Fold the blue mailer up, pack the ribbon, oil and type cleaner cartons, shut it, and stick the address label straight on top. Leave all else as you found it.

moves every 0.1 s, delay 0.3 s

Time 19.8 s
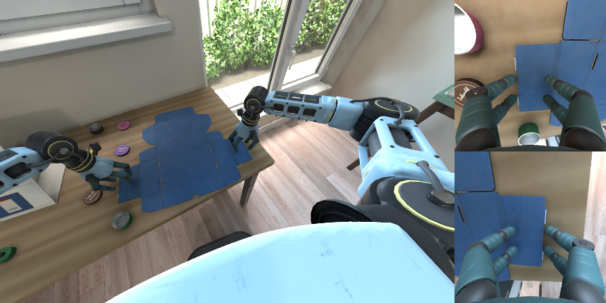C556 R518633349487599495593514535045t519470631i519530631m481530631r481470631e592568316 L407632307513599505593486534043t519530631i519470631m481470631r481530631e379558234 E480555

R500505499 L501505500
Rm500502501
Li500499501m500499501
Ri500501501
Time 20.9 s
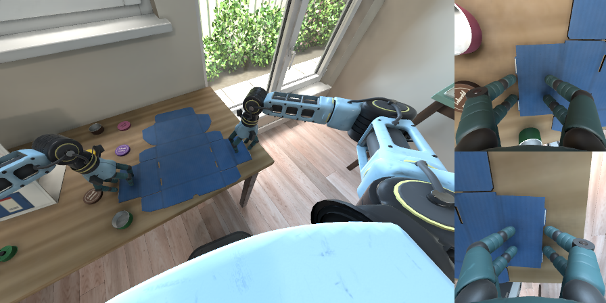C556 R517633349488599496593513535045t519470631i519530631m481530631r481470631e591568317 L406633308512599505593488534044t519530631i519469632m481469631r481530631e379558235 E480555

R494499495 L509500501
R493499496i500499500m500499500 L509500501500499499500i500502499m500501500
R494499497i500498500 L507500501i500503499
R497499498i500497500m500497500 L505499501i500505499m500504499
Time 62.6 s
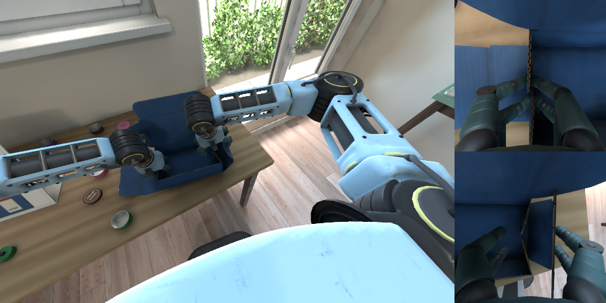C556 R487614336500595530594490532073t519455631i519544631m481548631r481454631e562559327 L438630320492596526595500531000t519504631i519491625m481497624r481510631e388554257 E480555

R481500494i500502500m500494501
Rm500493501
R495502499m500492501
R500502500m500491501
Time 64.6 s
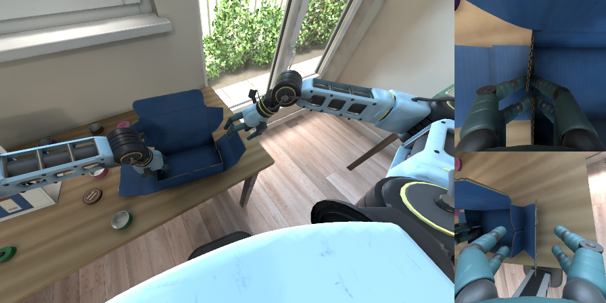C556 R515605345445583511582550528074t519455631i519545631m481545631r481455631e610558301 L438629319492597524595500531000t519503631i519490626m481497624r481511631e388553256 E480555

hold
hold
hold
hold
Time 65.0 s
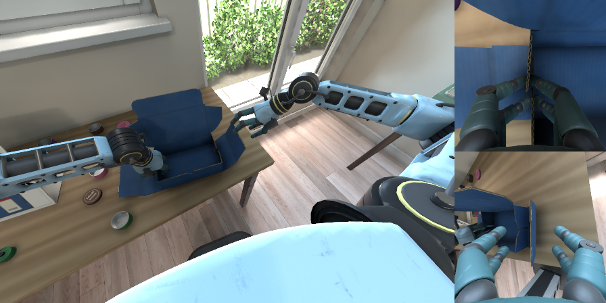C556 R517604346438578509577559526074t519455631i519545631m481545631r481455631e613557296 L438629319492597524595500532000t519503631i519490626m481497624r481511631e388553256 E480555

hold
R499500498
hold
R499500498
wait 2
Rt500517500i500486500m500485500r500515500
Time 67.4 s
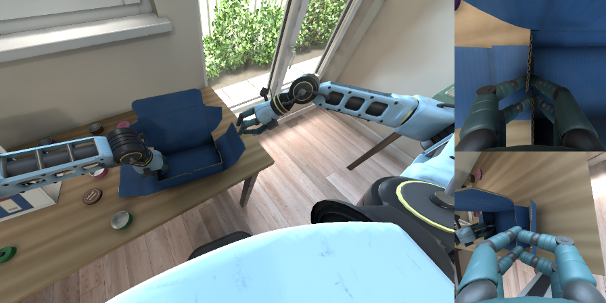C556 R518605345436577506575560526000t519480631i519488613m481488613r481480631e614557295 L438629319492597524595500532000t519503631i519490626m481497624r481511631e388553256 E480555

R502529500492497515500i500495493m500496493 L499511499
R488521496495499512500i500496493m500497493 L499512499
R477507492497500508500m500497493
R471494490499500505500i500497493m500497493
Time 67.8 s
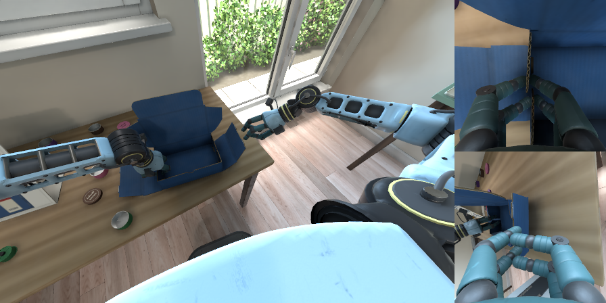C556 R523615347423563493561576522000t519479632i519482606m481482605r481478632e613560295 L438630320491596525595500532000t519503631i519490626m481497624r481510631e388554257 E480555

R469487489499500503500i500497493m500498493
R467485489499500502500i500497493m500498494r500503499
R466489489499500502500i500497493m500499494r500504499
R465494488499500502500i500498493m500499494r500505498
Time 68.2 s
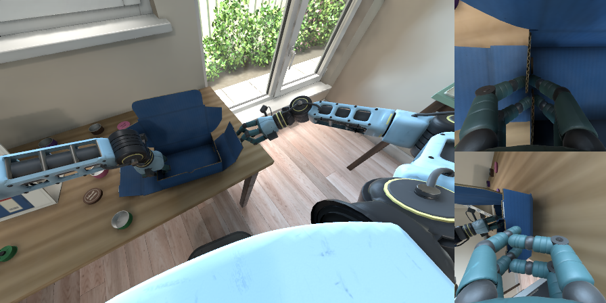C556 R514616344418557491554582520000t519479632i519481602m481480599r481478632e612562298 L438630320492596526595500532000t519503631i519489626m481497624r481510631e388554257 E480555

R465500488499500503500i500498493m500499494r500505498e488505514
R465505488499500503500i500499493m500500494r500504499
R467510489499500503500i500499494m500500495r500501501
R469514490499500503500i500500494m500500494r500497502
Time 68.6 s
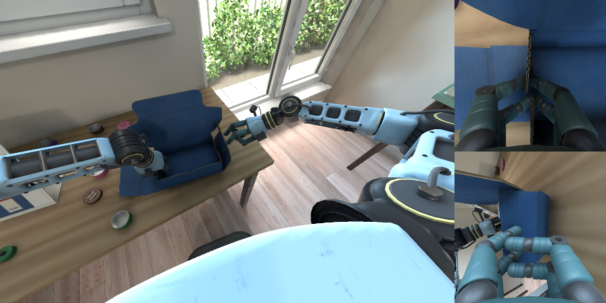C556 R501613339416554490552584518000t519480632i519479595m481479591r481483630e608564302 L438630320491596526595500532000t519503631i519489626m481497624r481510631e388554257 E480555

R473518491499500503500i500500495r500495503
R477519493i500500495r500493503
R484515495502500495500i500500496r500493503
R490510497505501487500r500494501
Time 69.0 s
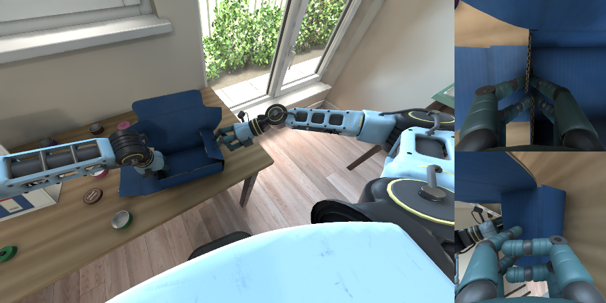C556 R491618336414550489548586518000t519480631i519479588m481479585r481481631e603568307 L438630320491596526595500532000t519503631i519489626m481497624r481510631e388554257 E480555

R495505499508501480500r500499500
R497504499508501477500r500504498
R497504500508500476500r500506498e482480518
R496505500508500477500t500500499e480483518
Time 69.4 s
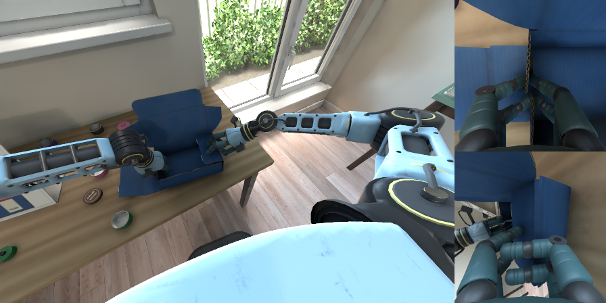C556 R488621335420560492557579521000t519480631i519479585m481479585r481474633e599567311 L438630320491596526595500532000t519503631i519489626m481497624r481510631e388554258 E480555

R495507500507500481500e480488516
R493509499505501486500e482494513 Le501501504
R492510498504501489500e481495512
R491512498504501489500e480496512
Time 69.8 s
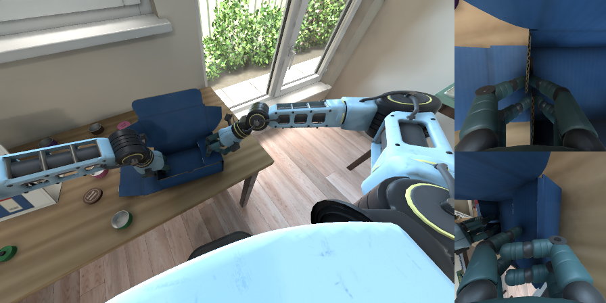C556 R488622335439579499576559528000t519480631i519479585m481479583r481477631e593561316 L438630320491596526595500532000t519503631i519489626m481497624r481510631e388554258 E480555

R492513498505500486500e477495513
R493513499507501483500t500500501m500500507e472495514
R497512500507501482500m500502510r500503499e472494513
R498512501507502483500m500504511r500504499e475496511
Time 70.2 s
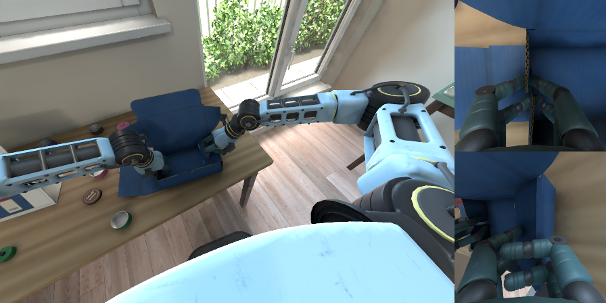C556 R487624335449586501582549530000t519480630i519479585m481478578r481478631e587558320 L437630320491596526595500532000t519503631i519489626m481497624r481510631e388553258 E480555

R498512501506502487500r500504498
R498511501504501491500m500504511r500504498
R498511501m500504511r500504498
hold
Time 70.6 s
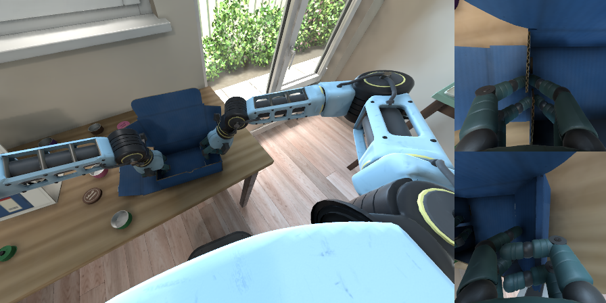C556 R487625335466594507590530533000t519480631i519479585m481479579r481478631e579556324 L438630320491596526595500532000t519503631i519489626m481497624r481510631e388553258 E480555

hold
hold
R500509502 L498510499t500502499i500510496m500509495r500490496
R502508503 L499508499t500501500i500504499m500503499r500497499
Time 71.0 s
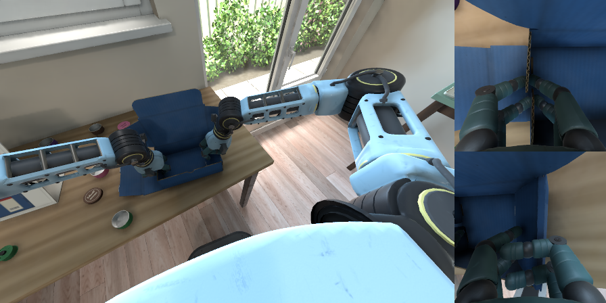C555 R488625335470595508591526533000t519480631i519479585m481480580r481479630e577555325 L438630320491596526595500532000t519503631i519489626m481497624r481510631e388553258 E480555

R503507503 L499505499i500499500m500499500r500501500
R503507503 L500503499t500501500i500495501m500497501r500503500
R503506503 L500499500t500502500i500493501m500495501r500504500
Rm500498504 L500498500t500519499i500478504m500477505r500516500
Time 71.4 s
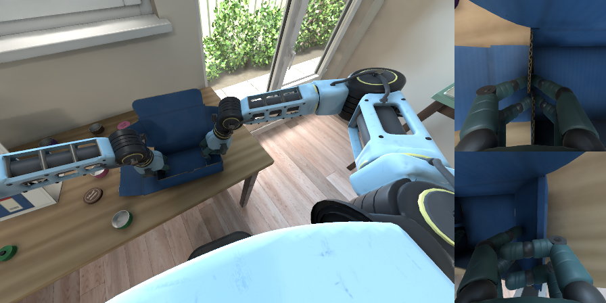C556 R488625335470595508591525533000t519480631i519479585m481480580r481479630e579555324 L438631320492597525595500532000t519506631i519490625m481496624r481512631e389553258 E480555

Rm500497503r500504498 L501497500t500521500i500479504m500476506r500514500
Rm500497502r500505498 Lt500516500i500486504m500483505r500509500
Rm500498504 Lt500506500i500497502m500495503r500503500
Rm500500506r500505498 L499500499i500504501m500500501
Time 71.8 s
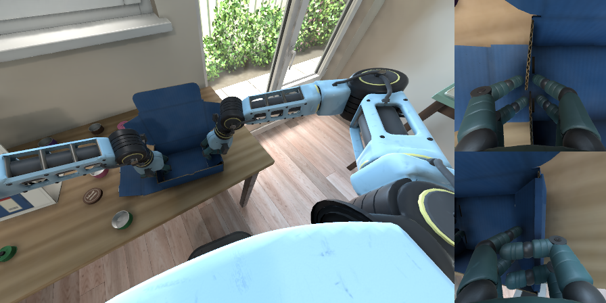C556 R489626335470595509591526533000t519480631i519479585m481479580r481479630e579555324 L438630319491597524595500532036t519523631i519471630m481477629r481525631e389553257 E480555

Rm500502509 L497503498500499500500i500506500
L496506498500498500500i500504500
L496509498
L498510499
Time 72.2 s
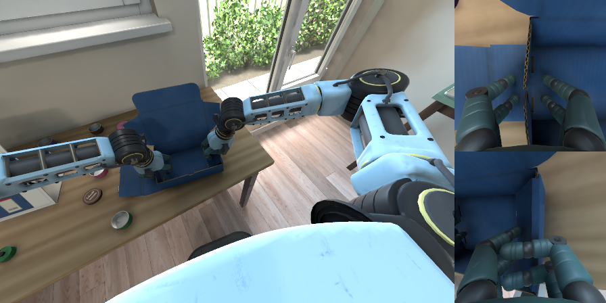C556 R489626335470595509591526533000t519480631i519479585m481478580r481480629e580555323 L438630319491597524595500532038t519526631i519472631m481474631r481526631e389553257 E480555

L499510500
L500511500
L499511500m500500501
Lm500500501r500501501
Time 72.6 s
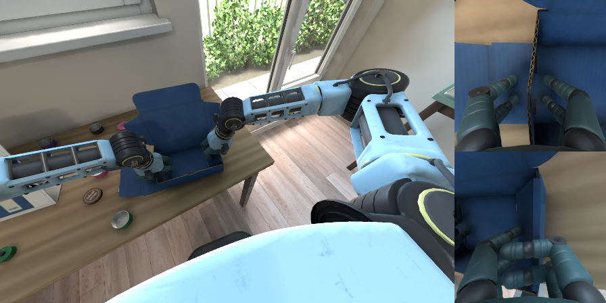C556 R489626335470595509591526533000t519480631i519479585m481478581r481480629e579555324 L437633319491597524594500533036t519526631i519474631m481474630r481525630e388554257 E480555

hold
hold
R500502500503501493500 Lm500500502r500502502
R500498500506501486500
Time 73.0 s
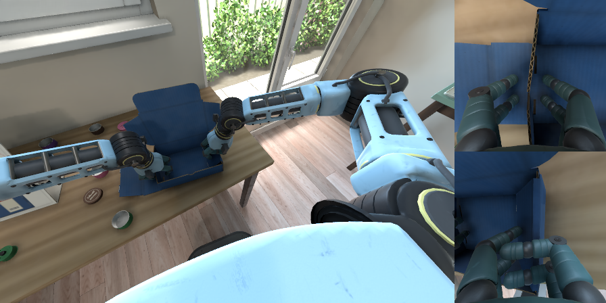C556 R489626335470595509591526533000t519480631i519479585m481478581r481480629e579555324 L437633319491597524594500533036t519526631i519474631m481474630r481525630e388554258 E480555

R501496500508501481500
R502496501509500479500m500500501
R502497501508500479500 L499511499r500503502
R502499501508500478500
R502500501508500478500 Lm500499502r500503502
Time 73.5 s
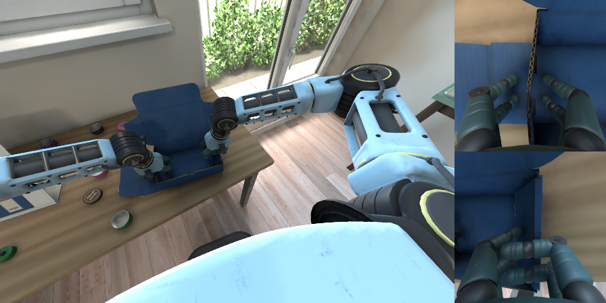C556 R489625335484598515594510533000t519480631i519479585m481479587r481480629e570552326 L437632319491597523594500533036t519526631i519474631m481474631r481525630e389554258 E480555

R502500501508500478500m500500499
R503501501508500479500 Lr500503503
R504501502508500479500
R506500503507500481500
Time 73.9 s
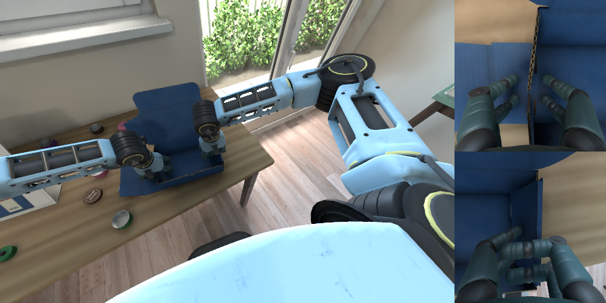C556 R491624336513596525592479533000t519480631i519479585m481479585r481478629e557550328 L437632319491597523594500533036t519526631i519474631m481475631r481526631e389554258 E480555

R507501503506500483500t500501499
R507504503504500488500t500503498 Lm500498502
R507508503t500505498
R507511503t500506498 Lm500497502
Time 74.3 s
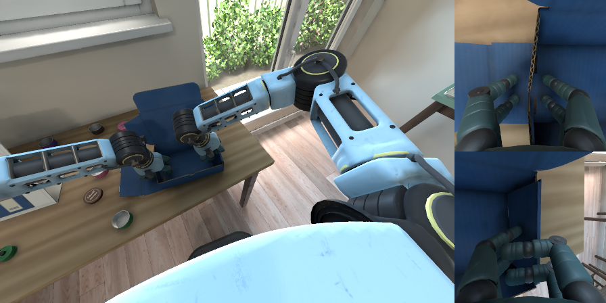C556 R492624336531589532586459530000t519479632i519479585m481479585r481475629e545549327 L437632319492597524594500533036t519526631i519474631m481475631r481526631e389554258 E480555

R507513503t500506499 Lm500496502
R507514503 Lr500501501
R506513503t500497502 Lm500493502
R505512503t500494503 Lr500499501
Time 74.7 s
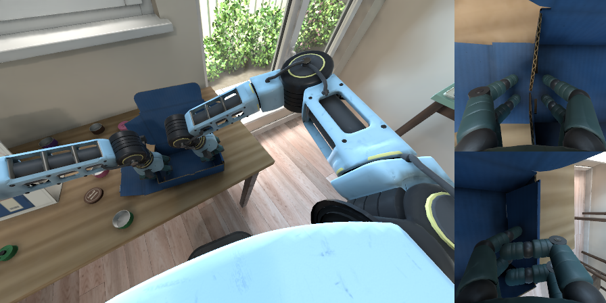C555 R492625337537586534583453529000t519482630i519479585m481479585r481476628e543550327 L438632320492597524594499533036t519526631i519474631m481477631r481528632e389554258 E480555

R505512503t499493504 Lm500491501
Rt499494503 Lm500490501r500497500
R505511503t500499500 Lm500489501
R504511503t500504498m500498499 Lm500489502r500496500
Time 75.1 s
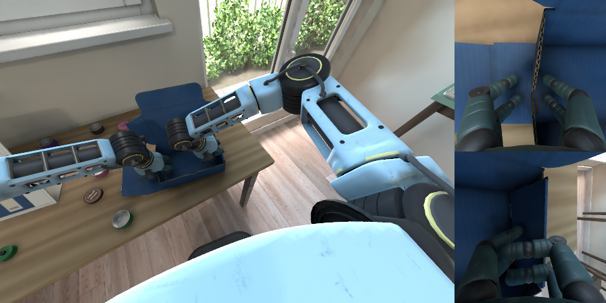C555 R492627337538586534583452529000t519478633i519479585m481479585r481478627e542551327 L438632320493597524594499533036t519526631i519474631m481478631r481529632e389554258 E480555

R503512502500499500500 Lm500488502
R502512502 Lm500487503r500495501
R501513502500499501500t500502499m500498499
Rm500497497 Lm500486503r500495501
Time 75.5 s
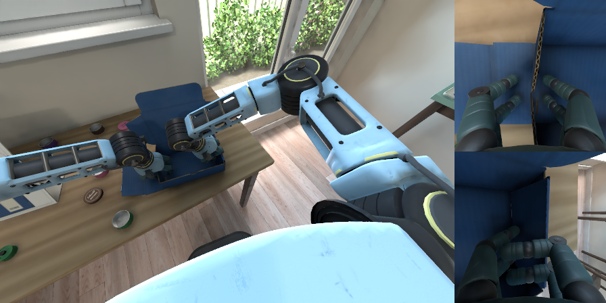C555 R492627337538586533583452529000t518479632i519479585m481480585r481479627e541551327 L438633320493597524594499533036t519526631i519474631m481477630r481528631e389555258 E480555

Rm500495496
Rm500495497 Lm500486502r500495500
Lm500485502
Rm500495497 Lr500495500
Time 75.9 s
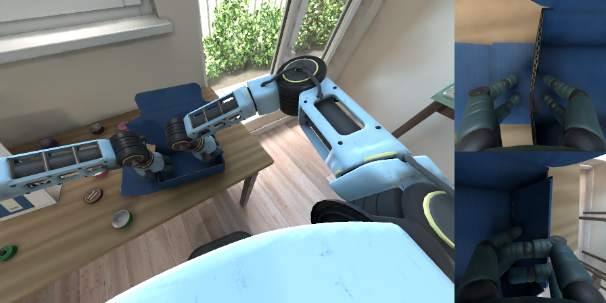C555 R491627336538587533583453530000t518480631i519479585m481481588r481481627e540551327 L438633320492597525594499533036t519526631i519474631m481476630r481527631e388555258 E480555

Lr500494500
Lm500484502
Lm500484503
R504509503
R504506503502500500500 Lm500483503
R505503503 Lr500493500
R505500503
R506499504m500500496 Lm500482503
R507498504501499499500m500502497
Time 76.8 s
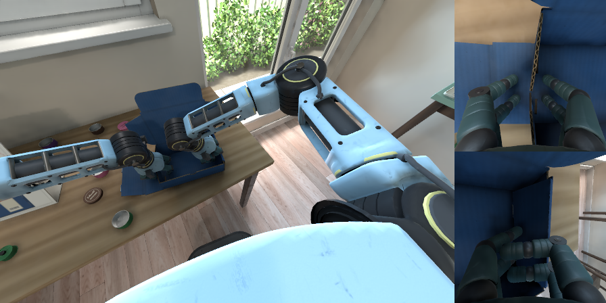C555 R491627336538586533583452529000t518480631i519479585m481479587r481480628e540551327 L438632320492597524594499534036t519526631i519474631m481476631r481527631e389554258 E480555

R507498504t501500500 Lr500493500
R508498504m500501501 Lm500481502
R508498504t501504499
R508498504t501507498 Lr500492500
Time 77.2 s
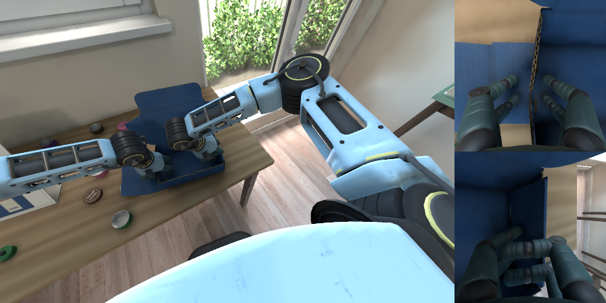C556 R492626336538586534583452529000t518479632i519479585m481478583r481475629e542550327 L438632319492597524594499534036t519526631i519474631m481476631r481527631e389554258 E480555

R508498504t500510497 Lm500480503
R508498504t500514496
R508498504
R507498504 Lm500479502
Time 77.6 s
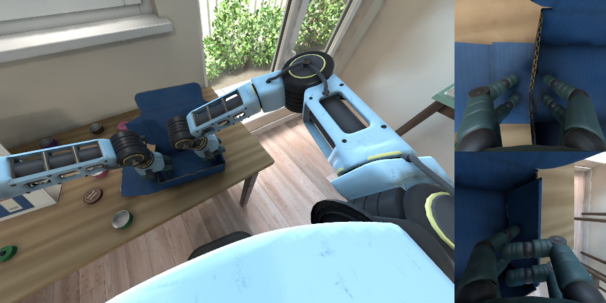C556 R494625337538586534583452530000t519476632i519479585m481479584r481470630e543549327 L438632319493597524594499534036t519526631i519474631m481476631r481527631e389554258 E480555

R507499504t499508498 Lr500491499
Rt498512497
Rt498516496 Lm500479502r500490499
Rt498521494
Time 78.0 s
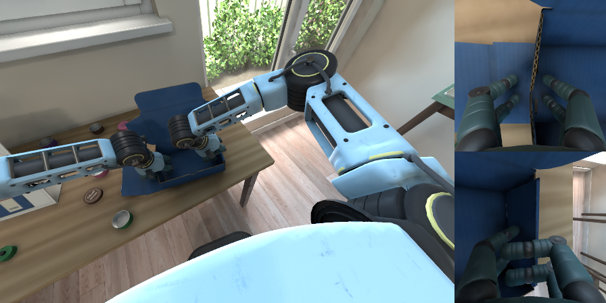C556 R494624337537586534583452530000t519476632i519479585m481479584r481469630e544549327 L438632319493597524594499534036t519526631i519474631m481475631r481528632e389554258 E480555

Rt499523493
Rt500524491 Lr500490498
R501501502499501502500
R496500500498501505500t503492502e503496500
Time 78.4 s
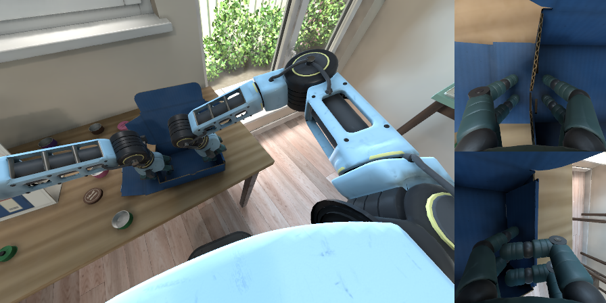C556 R495624337538586534582452530000t517481631i519479585m481479584r481473630e545549327 L438632319492597524594499534036t519526631i519474631m481474631r481525631e389554258 E480555

R494499499496501510500t504483505e511496501 Lm500485502r500495499
R494498499495500515500t505475506e521496502 Lm500490502r500496500
R495498498494500518500t501491502r500503499e532500503 Lm500495502r500498500
R496498499493500519500t498504499e535502502 Lm500501501r500500501
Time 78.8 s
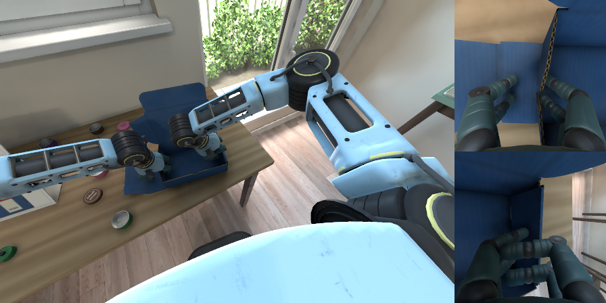C556 R493623337534588533585457530000t519482631i519479585m481479584r481481628e545547327 L437632319490597523594501534036t519526631i519474631m481463632r481522630e389554258 E480555

R498499499493500519500t497510498e538505501 Lm500505501r500501501
R498499500493500519500t498508498 Lm500509501r500502501
R499499500493500519500 Lm500512501r500502501
R499500500493500519500 Lm500515500r500503501
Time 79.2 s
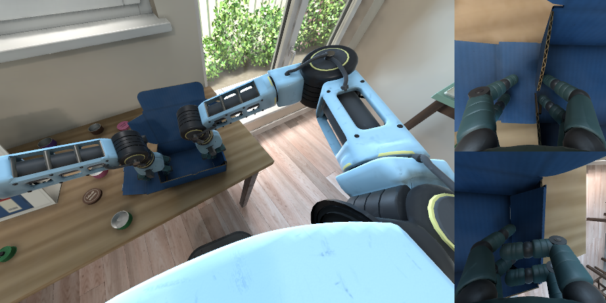C556 R491623336514596526592478533000t519476632i519479585m481479584r481483627e556547328 L437632319490597523594502533036t519526631i519474631m481458632r481521630e389554258 E480555

R499501500493500518500t500501500 Lm500518500r500503502
R499501500494500516500 Lm500520499r500503502
R500501500496500512500 Lm500522498r500504502
R500501500498500508500 Lm500525497
